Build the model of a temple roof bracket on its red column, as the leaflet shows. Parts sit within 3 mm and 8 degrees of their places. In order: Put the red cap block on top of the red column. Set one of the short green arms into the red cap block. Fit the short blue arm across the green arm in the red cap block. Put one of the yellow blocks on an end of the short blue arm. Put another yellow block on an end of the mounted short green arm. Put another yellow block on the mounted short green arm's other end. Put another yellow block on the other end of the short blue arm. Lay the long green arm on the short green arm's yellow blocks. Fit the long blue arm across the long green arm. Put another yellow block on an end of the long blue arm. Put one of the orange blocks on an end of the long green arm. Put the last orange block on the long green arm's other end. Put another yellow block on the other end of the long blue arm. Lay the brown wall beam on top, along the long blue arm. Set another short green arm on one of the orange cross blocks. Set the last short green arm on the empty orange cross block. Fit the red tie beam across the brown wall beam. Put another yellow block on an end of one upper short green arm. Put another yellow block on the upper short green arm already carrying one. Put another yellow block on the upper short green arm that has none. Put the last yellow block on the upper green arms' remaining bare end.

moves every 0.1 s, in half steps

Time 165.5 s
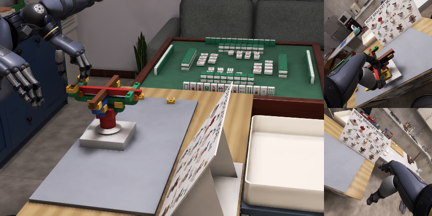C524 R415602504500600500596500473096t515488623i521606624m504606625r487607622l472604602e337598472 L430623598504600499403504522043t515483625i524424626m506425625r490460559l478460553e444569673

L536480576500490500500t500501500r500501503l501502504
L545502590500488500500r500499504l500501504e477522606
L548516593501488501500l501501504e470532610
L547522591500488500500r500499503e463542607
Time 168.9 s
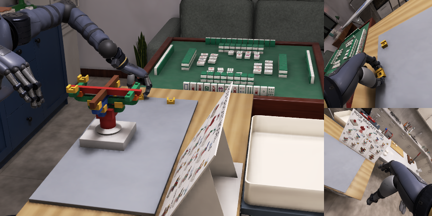C524 R415602504500600500596500473096t515488623i521606624m504606625r487607622l472604602e337598472 L475676685504600501401504484027t515475625i524433625m507433626r490460566l479461560e399604740

L500500500t501488497i499504499m500504498r500500497l501500497
L500488500t501487497i499506499m499506498l501500497
L500474497r500500497l501500497
L501452484499502499500i499507498r500500497l501500497
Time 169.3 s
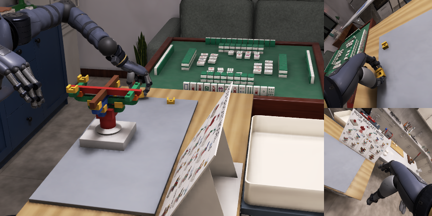C524 R416602504500600500596500473096t515488623i521606624m504606625r487607622l472604602e337598472 L475672684504600501401504484025t515474624i524433626m506433625r490460562l479461556e398604740

L503436467499504499500m500506498r500500497
L503430446500508500500r500500497l500500498
L504432430501510501500
L505436423501510501500i499506499r500499497l500499498
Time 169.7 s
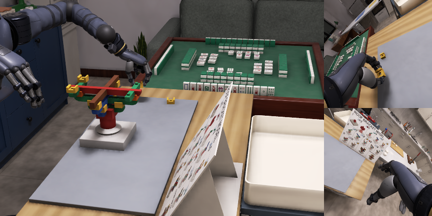C524 R415602504500600500596500473096t515488623i521606624m504606625r487607622l472604602e337598472 L476657672505600500401505490025t515474624i524433625m506433625r491460559l479461553e403602738

L505440420500512500500
L503444419500512500500
L503446416500512500500r499499499l500499499e563476457
L504448415500512500500
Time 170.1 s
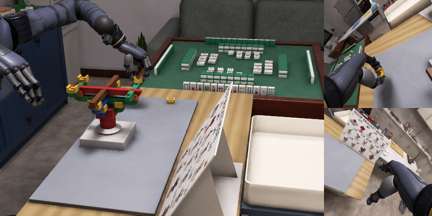C524 R415602504500600500596500473096t515488623i521606624m504606625r487607622l472604602e337598472 L477645654505600500400505499025t515474624i523433626m506433625r490459557l479459552e416599730

L504450415500512500500
L504452415499512501500r500499499l500499499
L504452412499512499500
L504454412499512499500
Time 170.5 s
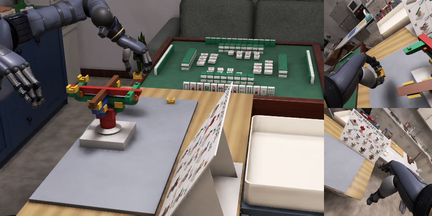C524 R416602504500600500596500473096t515488623i521606624m504606625r487607622l472604602e337598472 L477635635505600499400505508025t515474624i523433626m506433625r490458556l478458551e430594718

L504456412500514500500e548468435
L504460409500514500500
L504464409500512500500
L504476415500512500500
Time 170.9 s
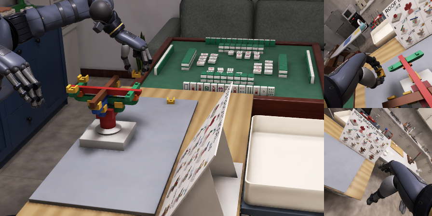C524 R415602504500600500596500473096t515488623i521606624m504606625r487607622l472604602e337598472 L478627615504600499402504517025t515474624i523433626m506433625r490458556l478458551e440588702

L505488426499512499500
L502502456
L499510486
L499510501
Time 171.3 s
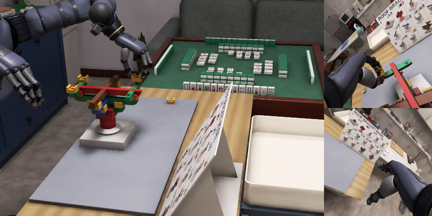C524 R416602504500600500596500473096t515488623i521606624m504606625r487607622l472604602e337598472 L478627607505600499402505521025t515474624i523433626m506433625r490458556l478458551e444587694

L500504503
hold
hold
hold
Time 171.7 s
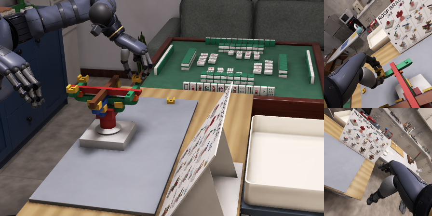C524 R416602504500600500596500473096t515488623i521606624m504606625r487607622l472604602e337598472 L479627607505600498402505521025t515474624i523433626m506433625r490458556l478458551e444588694

Lt500488497i500506498m500505499r500499500
hold
hold
L499502499499504501500
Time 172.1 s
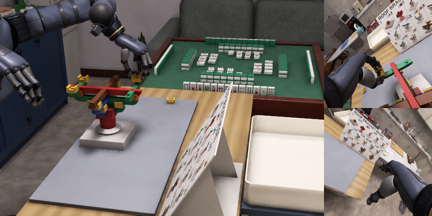C524 R416602504500600500596500473096t515488623i521606624m504606625r487607622l472604602e337598472 L479627607505600498402505522025t514474624i524433625m506433626r490457556l478458551e444588694

L497506500497506503500
L499508501
L499510501
L500510500
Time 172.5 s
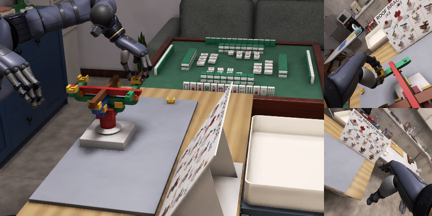C524 R416602504500600500596500473096t515488623i521606624m504606625r487607622l472604602e337598472 L478629607503600497403504524025t514474624i524433625m506433626r490457556l478458551e443589695

L499510499
Le500496497
L500502500
hold
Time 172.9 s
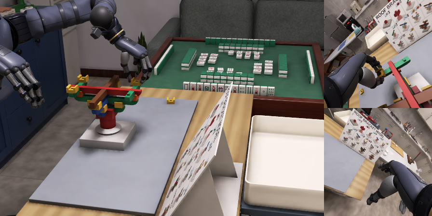C524 R415602504500600500596500473096t515488623i521606624m504606625r487607622l472604602e337598472 L478630607503600497403504524025t514474624i524433625m506433626r490457556l478458551e443589695

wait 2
Lt501494499i500503500m500503499
L500502500t500499500i500501500m500501500
Lt500502500i500499500m500498500
L500498500t500503500i500497500m500497500
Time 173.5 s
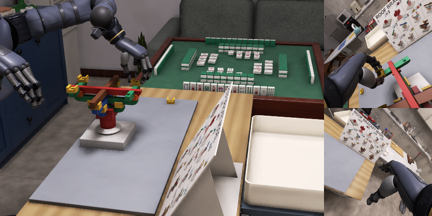C524 R416602504500600500596500473096t515488623i521606624m504606625r487607622l472604602e337598472 L478631607503600497403504524028t514476625i524433626m507432626r490457556l478458551e443589695

L500482500t500503500i500496500m500496500
L500466506t500507500i500492500m500492500r500501502l500501501
L511470532500498500500r500503503l500502505
L524484560500494500500r500502506l500501504
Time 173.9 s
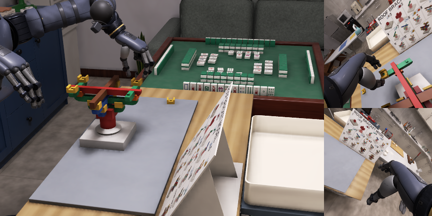C524 R415602504500600500596500473096t515488623i521606624m504606625r487607622l472604602e337598472 L479626610503600497403504523042t514482625i524425626m507424626r490459558l478460552e442588697

L534512582500492500500l501502504e470512559
L537534590500494500500t501500500r500500503l501501504e464520567
L537548590500494500500r500500502l501501504
L537552587501492499500r500500502l500500503
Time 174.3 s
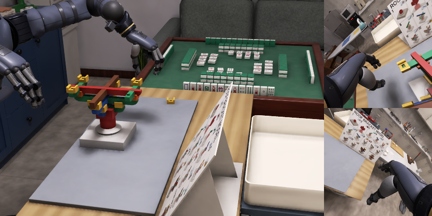C524 R416602504500600500596500473096t515488623i521606624m504606625r487607622l472604602e337598472 L487631628503600497402504518044t515483625i524424626m507423626r490460563l479461558e435592711

L535556586503492500500i499500500r500500502
L535556586501492501500r500500502
L534558585500492500500
L534560585501494499500e466518534
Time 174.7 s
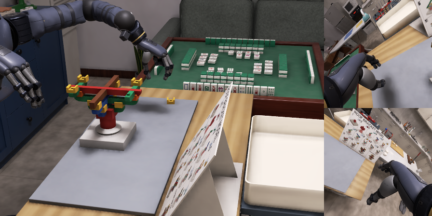C524 R416602504500600500596500473096t515488623i521606624m504606625r487607622l472604602e337598472 L495644647503600498401503512044t515483625i523424626m507423626r490460565l479461560e427599721

L534562582501494499500e469516531
L532562581501494499500e471518525
L532568578501494499500e477518519
L530568574501492499500
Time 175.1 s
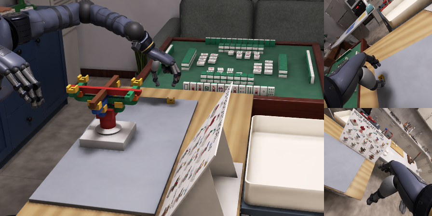C524 R415602504500600500596500473096t515488623i521606624m504606625r487607622l472604602e337598472 L502658664504600500400504508044t515483625i523424626m507423626r490460566l479461560e421602726

L522558556
L513544536
L506524517500498500500
L502508504
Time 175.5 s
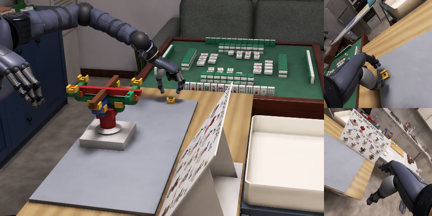C524 R416602504500600500596500473096t515488623i521606624m504606625r487607622l472604602e337598472 L506668673504600500400504505044t515483625i523424626m507423626r490460566l479461560e420605728

hold
hold
hold
L501518499t500495500i500504500m500505500
L503536500i500505500m500506500
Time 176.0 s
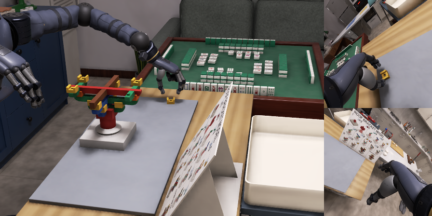C524 R415602504500600500596500473096t515488623i521606624m504606625r487607622l472604602e337598472 L506669673504600500400504505042t515482625i523425626m507424626r490460566l479461560e420605727

L500542500t500495500i500505500m500506500
L500534500t500495500i500505500m500506500
L500520500t500495500i500505500m500506500
Lt500495500i500505500m500506500
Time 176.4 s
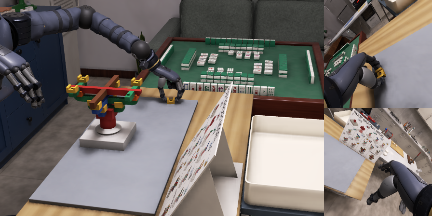C524 R416602504500600500596500473096t515488623i521606624m504606625r487607622l472604602e337598472 L506676673504600500400504505028t515475625i523432626m507432626r490460566l479461560e421607726

Lt499500500i500506500m500501500
Lt500496499i500502500m500503499
Lt501491498i500502499m500504498r500500499l500500499
Lt502486496i500503498m499506497r500500497l501500497
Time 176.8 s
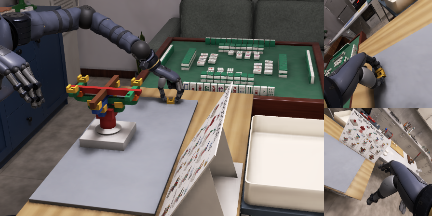C524 R416602504500600500596500473096t515488623i521606624m504606625r487607622l472604602e337598472 L506676673504600500400504505027t515475625i524433626m507434626r490460565l479461559e421607726

L499498501i499505498
L499488501t501487497i499506499m500507498r500500497l501499497
L499472499t500488498m500507498r500500497l501500497
L498448493l500500498
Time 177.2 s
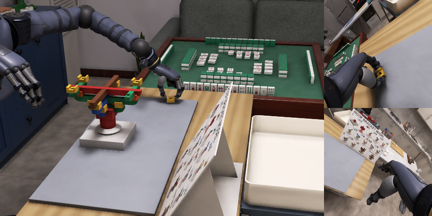C524 R416602504500600500596500473096t515488623i521606624m504606625r487607622l472604602e337598472 L506673673504600500400504505025t516474624i523433626m507434626r491460561l479461555e421607727

L495426485t500488497r500500497l500500498
L489414468500502500500e501474501
L482414454500504500500r500499497l500499498e508474497
L479420443500504500500e514478488
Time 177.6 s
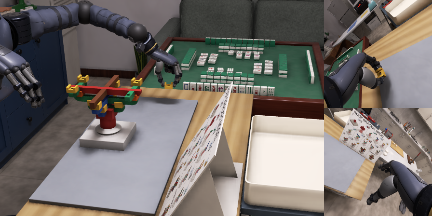C524 R415602504500600500596500473096t515488623i521606624m504606625r487607622l472604602e337598472 L504656667505600500400505506025t515474624i523433626m506434626r491460558l479460553e421602727

L477428433500504500500e522480482
L474434428500504500500r499499499l500499499e526480478
Re499502501 L472440423500504500500e533478470
L472444421500504500500e534478466
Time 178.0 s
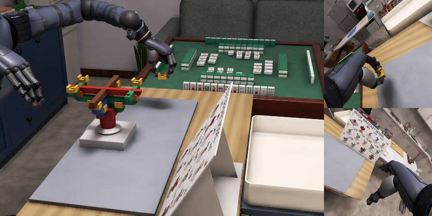C524 R415602504500600500596500473096t515488623i521606624m504606625r487607622l472604602e336597472 L498642652505600499401505509025t515474624i523433626m506434626r490459557l478459552e426597722

L469448418501504501500r500498499l500499499e536476460
L469452415500504500500e539472451
L468456414500506500500e537476450
L469460412499506501500e537474444
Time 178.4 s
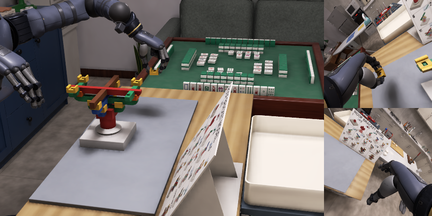C524 R416602504500600500596500473096t515488623i521606624m504606625r487607622l472604602e337598472 L491631633505600500401505513025t515474624i523433626m506434626r490457556l478458551e434592712

L467464411499504501500
L467468411500504500500
L467470408500506500500
L466474407500506500500e530474425
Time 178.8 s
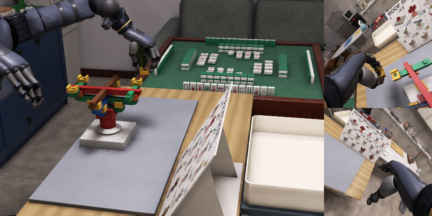C524 R416602504500600500596500473096t515488623i521606624m504606625r487607622l472604602e337598472 L484624614505600499401505516025t515474624i523433626m506434626r490457556l478458551e442587697

L466480407500506500500e526472421
L466488407500506500500e522476420
L466500407
L471518419500504500500
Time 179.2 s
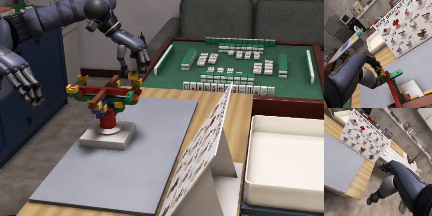C524 R415602504500600500596500473096t515488623i521606624m504606625r487607622l472604602e337598472 L476621593504600500402504520025t515474624i523433626m506434626r490457556l478458551e447582680

L477534439
L489534468
L495520490497502500500
L500508500
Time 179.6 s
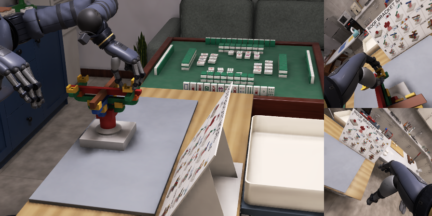C524 R416602504500600500596500473096t515488623i521606624m504606625r487607622l472604602e337598472 L473627585504600499402504522025t515474624i523433626m506434626r490457556l478458551e449585672

hold
hold
hold
hold
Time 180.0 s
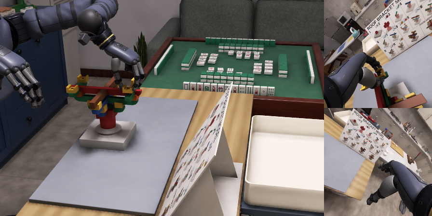C524 R416602504500600500596500473096t515488623i521606624m504606625r487607622l472604602e337598472 L473628585504600499403505522025t515474624i523433626m506434626r490457556l478458551e449585672

L499500501
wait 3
L500504500500504500500
L499506499500506500500
L499508499499504501500
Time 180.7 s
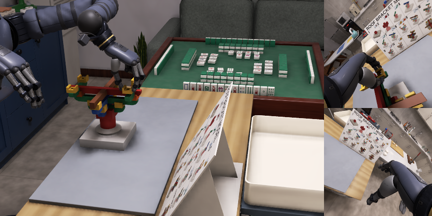C524 R416602504500600500596500473096t515488623i521606624m504606625r487607622l472604602e337598472 L473628585504600499403505524025t515474624i523433626m506434626r490457556l478458551e449586673

L500510500
L501510501
L502508504
L500504503
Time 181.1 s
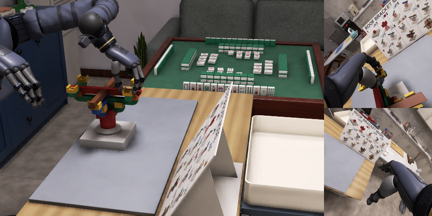C524 R416602504500600500596500473096t515488623i521606624m504606625r487607622l472604602e337598472 L473630585504600498403504525025t515474624i523433626m506434626r490457556l478458551e449587673

L499502501500498500500
hold
L500500500
hold
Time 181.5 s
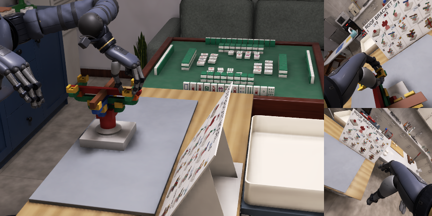C524 R416602504500600500596500473096t515488623i521606624m504606625r487607622l472604602e337598472 L473631585504600498403504524025t515474624i523433626m506434626r490457556l478458551e449587673

hold
L500500500t501494499i500503499m500503499
L500502500t499500500i500501500m500501500
Lt500501500i500498500m500498500
L500498500t500502500i500497500m500497500
